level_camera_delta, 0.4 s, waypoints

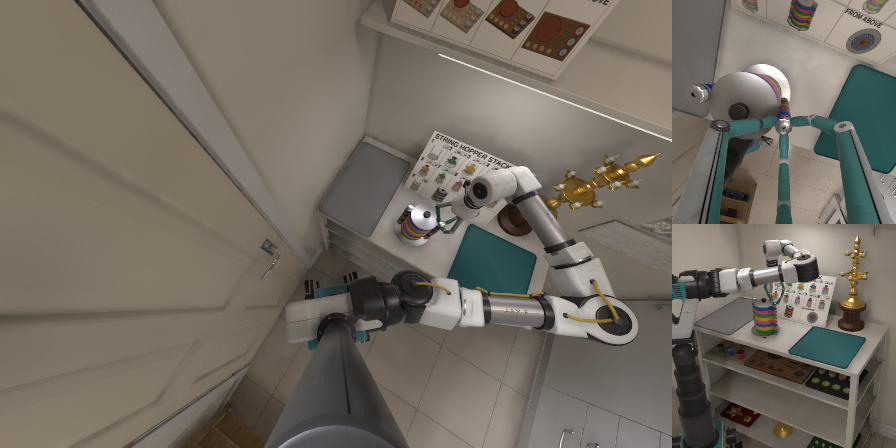R 413 826 292, 0 100 0, 75 0 -66, 20, tips 0 -17 199, 13 9 199, -15 8 199. Base. Camera 1024, -1 94 33, 100 1 0

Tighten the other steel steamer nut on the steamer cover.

R500498501500619500485t500513496i486490494m514490495 B500500500
